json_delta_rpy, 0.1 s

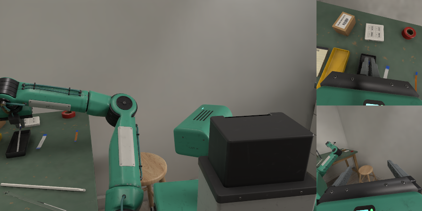R 372 -484 992, 65 76 -7, 76 -64 5, 110. L 489 626 840, 59 13 -80, 19 -98 -2, 6. Camera -535 226 1271, 93 -12 -35, -13 -99 -1

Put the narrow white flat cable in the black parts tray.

{"left": {"position": {"x": 2.8, "y": 0.6, "z": -10.4}, "rotation": {"roll": -0.7, "pitch": -0.1, "yaw": 0.0}, "grip": 0.07}}
